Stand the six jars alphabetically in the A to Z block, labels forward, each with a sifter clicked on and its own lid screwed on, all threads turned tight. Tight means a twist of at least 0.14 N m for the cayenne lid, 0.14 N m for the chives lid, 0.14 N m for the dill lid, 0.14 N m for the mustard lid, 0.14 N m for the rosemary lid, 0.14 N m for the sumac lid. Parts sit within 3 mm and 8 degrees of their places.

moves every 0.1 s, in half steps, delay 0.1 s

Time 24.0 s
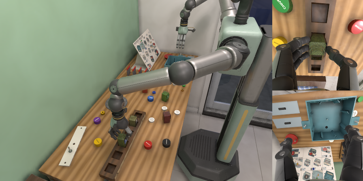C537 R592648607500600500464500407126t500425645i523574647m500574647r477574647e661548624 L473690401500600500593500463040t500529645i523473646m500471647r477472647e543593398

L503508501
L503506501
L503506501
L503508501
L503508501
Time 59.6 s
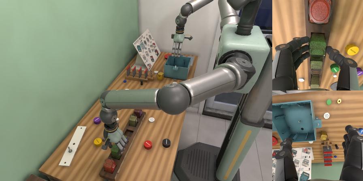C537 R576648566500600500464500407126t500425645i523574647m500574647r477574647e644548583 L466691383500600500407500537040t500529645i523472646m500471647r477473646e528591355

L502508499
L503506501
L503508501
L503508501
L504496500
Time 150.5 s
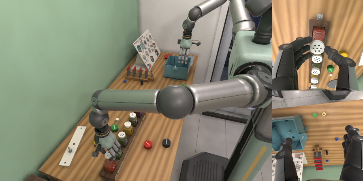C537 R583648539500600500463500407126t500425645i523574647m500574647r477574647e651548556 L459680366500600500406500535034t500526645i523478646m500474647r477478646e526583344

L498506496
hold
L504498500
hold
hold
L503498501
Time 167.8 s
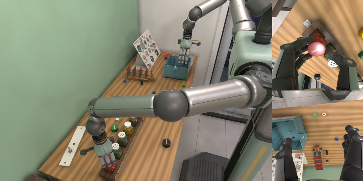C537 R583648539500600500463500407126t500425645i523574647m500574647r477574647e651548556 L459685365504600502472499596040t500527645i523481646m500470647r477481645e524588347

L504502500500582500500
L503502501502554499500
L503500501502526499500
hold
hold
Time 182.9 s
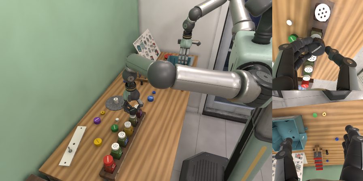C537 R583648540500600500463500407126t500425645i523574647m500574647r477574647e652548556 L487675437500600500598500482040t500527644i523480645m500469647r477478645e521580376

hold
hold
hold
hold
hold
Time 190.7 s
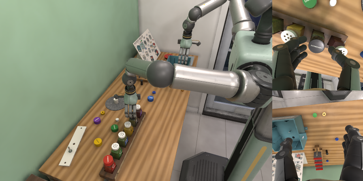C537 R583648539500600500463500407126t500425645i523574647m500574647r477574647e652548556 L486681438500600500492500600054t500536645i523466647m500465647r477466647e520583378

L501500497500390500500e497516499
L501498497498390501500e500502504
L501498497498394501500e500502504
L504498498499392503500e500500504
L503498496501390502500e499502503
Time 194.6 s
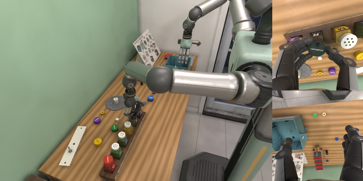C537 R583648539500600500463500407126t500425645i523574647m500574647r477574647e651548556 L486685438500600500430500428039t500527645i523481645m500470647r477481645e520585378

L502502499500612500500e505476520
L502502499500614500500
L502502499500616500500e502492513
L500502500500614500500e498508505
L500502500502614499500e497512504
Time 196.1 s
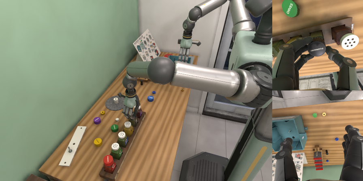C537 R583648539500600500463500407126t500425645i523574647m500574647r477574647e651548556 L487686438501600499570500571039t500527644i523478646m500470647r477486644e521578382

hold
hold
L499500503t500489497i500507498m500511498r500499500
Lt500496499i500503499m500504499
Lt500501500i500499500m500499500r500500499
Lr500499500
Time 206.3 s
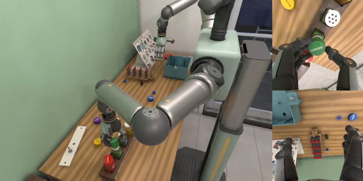C537 R542648555500600500463500407126t500425645i523574647m500574647r477574647e611548572 L466676383500600501599500512040t500527644i523480645m500469647r477479646e508588327

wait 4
L503498501
hold
hold
L503498501
hold
hold
L504502498498500501500
L504506498496500502500
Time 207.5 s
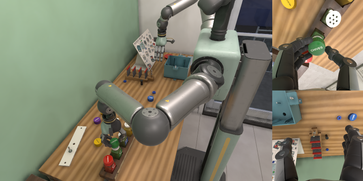C537 R542648555500600500463500407126t500425645i523574647m500574647r477574647e611548572 L466676384500600501599500513040t500527644i523480645m500469647r477479646e508588327

L504508500496500504500
L504508500
L504506498498500501500
L502506499498500501500
L502508499
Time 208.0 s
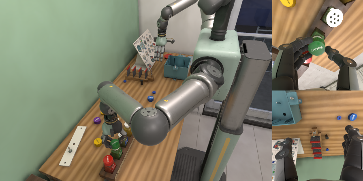C537 R542648555500600500463500407126t500425645i523574647m500574647r477574647e611548572 L466679383498600497599502513040t500527644i523480645m500469647r477479646e507589328

L503510501
L503510501
L502510499
L502508499i500501500m500515496
L502508499
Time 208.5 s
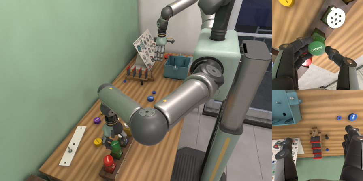C537 R542648555500600500463500407126t500425645i523574647m500574647r477574647e611548572 L466682383498600497599503513040t500527644i523480645m500470647r477479646e507590328

L502510499
L502510499
L502510499
L502498499
Lr500501500
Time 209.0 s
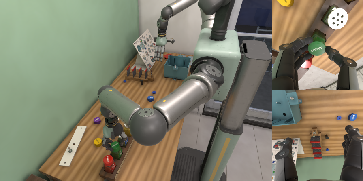C537 R543648555500600500463500407126t500425645i523574647m500574647r477574647e611548572 L466684383498600497599503513040t500527644i523480645m500470647r477480645e506590328

hold
hold
hold
hold
L502500499500518500500
L502502499500540500500
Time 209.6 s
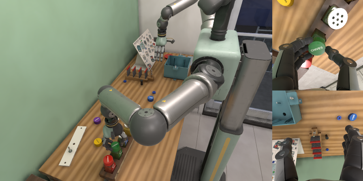C537 R542648555500600500463500407126t500425645i523574647m500574647r477574647e611548572 L466683383498600497599503511040t500527644i523480645m500470647r477479646e507590328

L504504498500570500500
L501504497500594500500
L501504497502606499500e506500495
L499504498502610499500
L497504499503612501500
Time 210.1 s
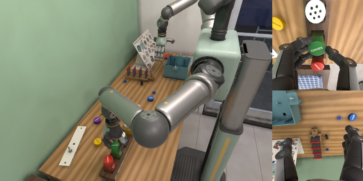C537 R543648555500600500463500407126t500425645i523574647m500574647r477574647e610548572 L466684383496600500578503437040t500527644i523480645m500470647r477479645e509591326

L499504498500610500500e502498499
L499504498500608500500
L497504499502610499500
L500504500502610499500
L498504501500612500500e494492505
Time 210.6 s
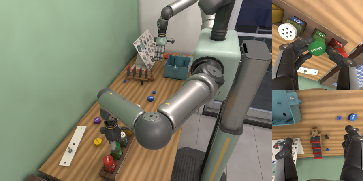C537 R543648555500600500463500407126t500425645i523574647m500574647r477574647e610548572 L466684383498600503486503401040t500527644i523480645m500470647r477479645e510591325

L499504503500610500500
L499504503502612499500
L501504502502612499500e491488509
L502504504500612500500
L502504504500610500500
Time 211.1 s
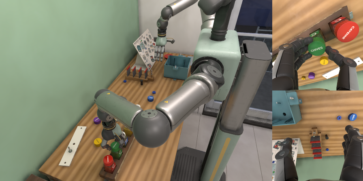C537 R542648555500600500463500407126t500425645i523574647m500574647r477574647e611548572 L465684383501600504408503462040t500527644i523480645m500470647r477479645e507588328

L502504504502612499500
L504504503502612499500
L504504503500608500500e486488516
L504504503500610500500
L504502503500612500500e488488515
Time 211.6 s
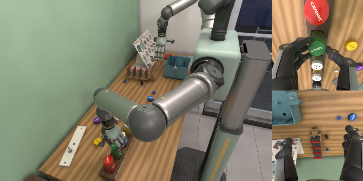C537 R542648555500600500463500407126t500425645i523574647m500574647r477574647e611548572 L465684384504600501420503560040t500527644i523480645m500470647r477479645e505586331

L505502502502612499500
L505504502502608499500
L504502500500612500500
L506502499500612500500
L506502499502608499500
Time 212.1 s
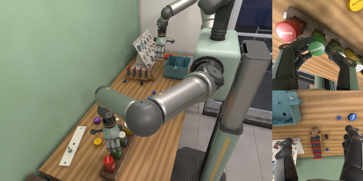C537 R542648555500600500463500407126t500425645i523574647m500574647r477574647e611548572 L466685384502600497512503599040t500527644i523480645m500470647r477479645e504585332

L505502497502604499500
L504502498500582500500
L504502498500554500500
L504502498500528500500
hold
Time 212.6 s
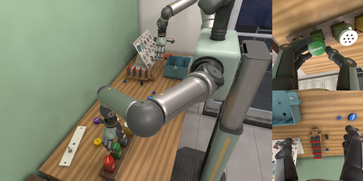C537 R543648555500600500463500407126t500425645i523574647m500574647r477574647e611548572 L466685384500600496575503566040t500527644i523480645m500470647r477479645e505585331

L502502499500502500500
hold
Lt500492499m500512498
Lt500497500m500504500r500501500
L502504499t500501500i500499500m500499500r500499500
hold
Lt500501500i500498500m500499500r500498500
L502500499i500498500m500499500
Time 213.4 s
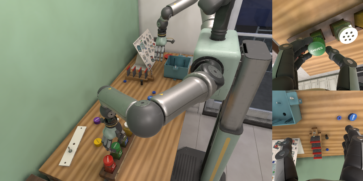C537 R543648555500600500463500407126t500425645i523574647m500574647r477574647e611548572 L466685384500600496577503564043t500529645i523479645m500468647r477478645e504585331

L502496499t500503500i500496500m500497500r500496500
L502488499t500507500i500490501m500494500r500490501
L502482499500496500500t500509500i500489501r500489501
L503482501500482500500t500506500i500491501m500497500
L503486501500460500500t500502500i500494500
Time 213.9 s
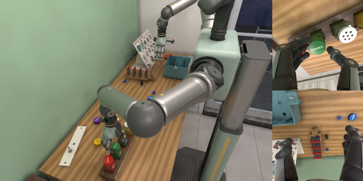C537 R542648555500600500463500407126t500425645i523574647m500574647r477574647e611548572 L466683384500600496575503567055t500535645i523470646m500463647r477469646e505585331

L500490500501430502500i500497500m500502500e499496503
L500496500501404502500e497498504
L500498500500394500500m500503500r500499500
L500500500500390500500
L500500500501388502500
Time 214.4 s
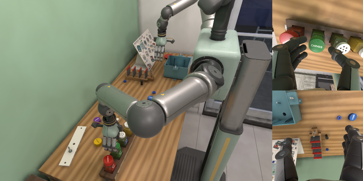C537 R542648555500600500463500407126t500425645i523574647m500574647r477574647e611548572 L466681384502600498505502600054t500536645i523466646m500465647r477466647e505586330

L502498499499390503500e503504496
L501498497498388501500
L500498500499388503500
L502500499499390503500e505504493
L503498496500390500500
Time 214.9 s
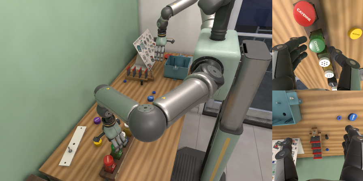C537 R542648555500600500463500407126t500425645i523574647m500574647r477574647e611548572 L465681384502600500416501554053t500536645i523466646m500465647r477466646e507588328

L502498499500388500500
L502498499498390501500
L504498498498388501500e499500503
L504498498498388501500
L504498498498388501500
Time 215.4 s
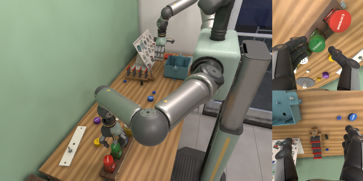C537 R542648555500600500463500407126t500425645i523574647m500574647r477574647e611548572 L465681383500600501412501453053t500536645i523466646m500465647r477466646e508589327

L504500498498390501500
L503502501498390501500e496498504
L503508501497396499500
L503512501499418498500
L502514499500444500500
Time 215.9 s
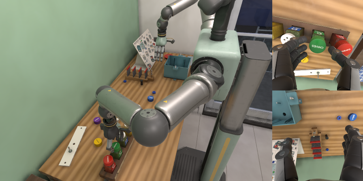C537 R542648555500600500463500407126t500425645i523574647m500574647r477574647e611548572 L466683383500600500491500400053t500536645i523466646m500465647r477466646e507590328

L504510498500472500500
L504502500500492500500
L503498501
hold
Lt500498500i500501500m500502500r500502500
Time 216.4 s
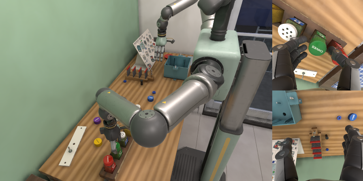C537 R542648555500600500463500407126t500425645i523574647m500574647r477574647e611548572 L466685383500600500510500400053t500536645i523466646m500465647r477466646e507591328

L502500499t500495500i500505500m500505500r500505500
Lt500492500i500508500m500509500r500509500
Lt500489500i500511500m500511500r500511500
L503500501t500488500i500512500m500512500r500511500
Lt500498499i500499500m500502499r500499500
Lt500493498i500499499m500505498r500499499
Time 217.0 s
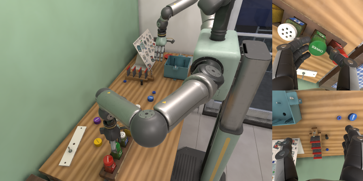C537 R542648555500600500463500407126t500425645i523574647m500574647r477574647e611548572 L466685383500600500510500400041t500530646i523478647m500471648r477477647e507591328

Lt500488496i500500499m500509497r500501499
L502500499500502500500t500487496
L502500499500518500500t500485496i500506499m500513497r500506499
L503500501500540500500m500514497
L501502502500572500500i500505499m500516497r500504499e496492502
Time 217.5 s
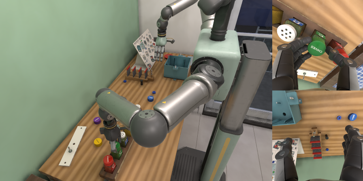C537 R542648555500600500463500407126t500425645i523574647m500574647r477574647e611548572 L466685383500600500500500400040t500527644i523478646m500469647r477479646e507591328

L500504500500598500500
L500502500502610499500i500503499
L502502499502612499500
L502502499500614500500e495492507
L503502501500612500500
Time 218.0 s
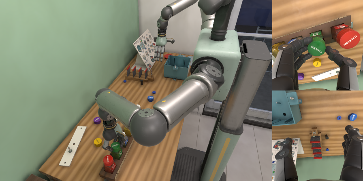C537 R542648555500600500463500407126t500425645i523574647m500574647r477574647e611548572 L465685383500600500425500433040t500527644i523479645m500470647r477480645e507590328

L503502501500612500500
L503502501500616500500
L503502501500614500500e496492504
L502502499502612499500
L502502499502614499500
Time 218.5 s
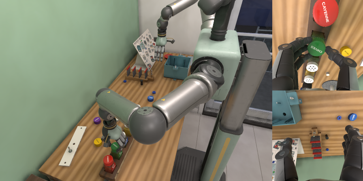C537 R543648555500600500463500407126t500425645i523574647m500574647r477574647e611548572 L465685384500600500410500543040t500527644i523479645m500470647r477480645e506588329

L502502499500614500500e497490504
L502502499501612502500
L502502499501610502500
L502502499500612500500
L502502499500606500500
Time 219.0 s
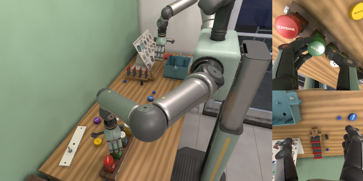C537 R543648555500600500463500407126t500425645i523574647m500574647r477574647e611548572 L466686384499600500494500600040t500527644i523479645m500469647r477480645e506587329

L500502500502584499500
L500500500502556499500m500516496r500499500
L500500500501532502500
hold
hold
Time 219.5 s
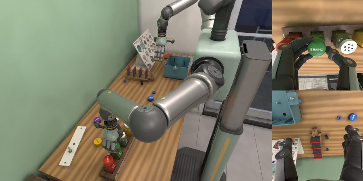C537 R543648555500600500463500407126t500425645i523574647m500574647r477574647e611548572 L466686384500600500548500588040t500527644i523478645m500470647r477482645e506588329

Lt500490497m500513497
Lt500497499i500501500m500504499r500501500
L499500498t500501500i500499500m500499500r500501500
Lr500500499
Lt500501500i500498500m500499500r500499500
L500496500i500498500m500499500r500498500
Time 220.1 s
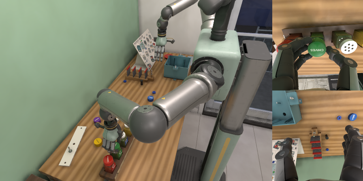C537 R542648555500600500463500407126t500425645i523574647m500574647r477574647e611548572 L466686384499600500548500587043t500529644i523477645m500468647r477481644e506588329

L500484500500498500500t500502500i500496500m500497500r500496501
L499468503500494500500t500507500i500491501m500494500r500489501
L493450508500478500500t500511500i500488501m500492499r500484501
L485442514500458500500t500508500m500495499r500487501
L473458522500434500500i500493500m500498499
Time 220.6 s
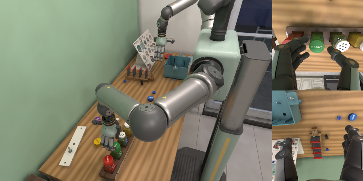C537 R542648555500600500463500407126t500425645i523574647m500574647r477574647e611548572 L463677385499600501533500595058t500537645i523466646m500461647r477467646e506585329

L465480529499416498500m500501500
L460494531499408498500i500498500m500502500
L459498534498406501500
L461498533498402501500e463492548
L463498532500402500500r500499500e467492546
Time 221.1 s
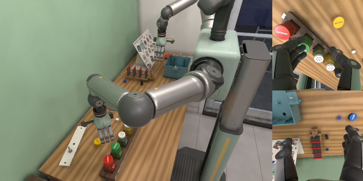C537 R542648555500600500463500407126t500425645i523574647m500574647r477574647e611548572 L452674394501600500449500586058t500538644i523463646m500463646r477464646e497582341

L462502531501404502500e469500545
L460512531499402503500e468506548
L459536534499402503500
L459560534501404502500
L463582530500410500500
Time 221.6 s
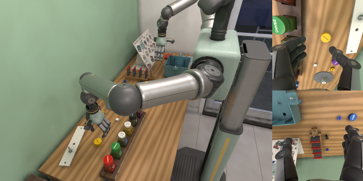C537 R543648555500600500463500407126t500425645i523574647m500574647r477574647e611548572 L441682403500600500401500512058t500538644i523463646m500463646r477463646e489586353

L468586525500420500500
L478568518501440502500
L488540511499464503500
L496518504499482503500
hold
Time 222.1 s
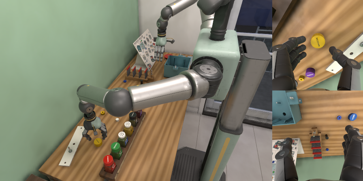C537 R542648555500600500463500407126t500425645i523574647m500574647r477574647e611548572 L435698408500600500407500464058t500538644i523463646m500463646r477463646e484596362

hold
hold
L502516499
L501532497
L503540496
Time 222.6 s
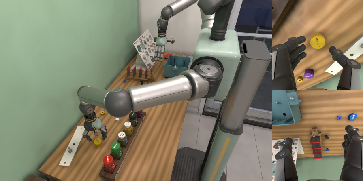C537 R542648555500600500463500407126t500425645i523574647m500574647r477574647e611548572 L435701408500600500407500464058t500538644i523463646m500463646r477463646e484598362

L503536496
L504522498
hold
L502498499
hold
hold
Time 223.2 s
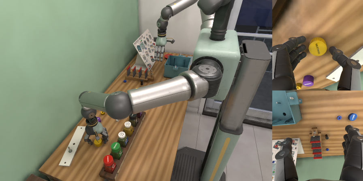C537 R542648555500600500463500407126t500425645i523574647m500574647r477574647e611548572 L435707407500600500407500464058t500538644i523463646m500463646r477463646e483601363

hold
Lt500497500i500503500m500503500r500503500
Lt500493500i500507500m500507500r500507500
Lt500490500i500510500m500510500r500510500
Lt500488500i500512500m500512500r500511500
Lt500489500i500512500m500512500r500511500
Lt500499500i500499500m500501500r500499500
Lt500496499i500499500m500504499r500499500
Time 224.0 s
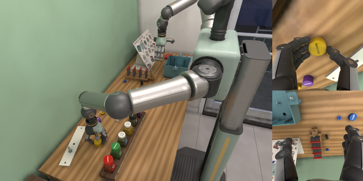C537 R542648555500600500463500407126t500425645i523574647m500574647r477574647e611548572 L435707407500600500407500464042t500530645i523475646m500471647r477475646e483601363

Lt500491497i500500499m500507497r500500499
L507490501500492500500t500488497i500503499m500508498r500503499e497490504
L515474504500480500500t500487497i500506499m500511498r500506499
L528448506500458500500
L545416509500432500500m500515497
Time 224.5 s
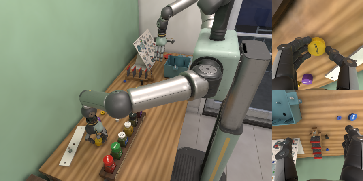C537 R542648555500600500463500407126t500425645i523574647m500574647r477574647e611548572 L437703408500600500411500454041t500527644i523478646m500468647r477477645e484598360

L555398512500416500500t500489497i500504499m500517496r500503499e516452470
L559392515500408500500e516448474
L562404516499404498500e514446484
L562432516499404498500e514438493
L562456516499402498500e512452496
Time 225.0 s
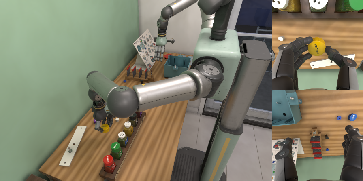C537 R543648555500600500463500407126t500425645i523574647m500574647r477574647e611548572 L452677412499600500474500403040t500527644i523479645m500469647r477479645e490583352

L566478516499400498500e507480496
L566494516499400498500e504488498
L565500514500398500500e503488501
L562498516500400500500e501496497
L562500516500406500500e499498503
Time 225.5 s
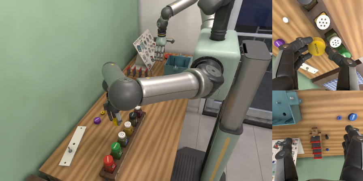C537 R542648555500600500463500407126t500425645i523574647m500574647r477574647e611548572 L469673416500600500563500423040t500527645i523479645m500469647r477479645e491579351

L553504511500418500500e500486509
L536514509500442500500e496492513
L523516506502464499500e495504507
L512510501
L504502498500496500500
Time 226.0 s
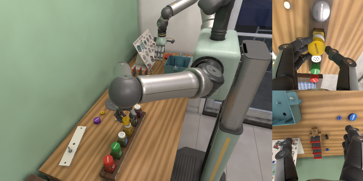C537 R542648555500600500463500407126t500425645i523574647m500574647r477574647e611548572 L480676420500600500595500469040t500527645i523479645m500469647r477479645e491578352

hold
hold
L502500499
L502502499
L503506501
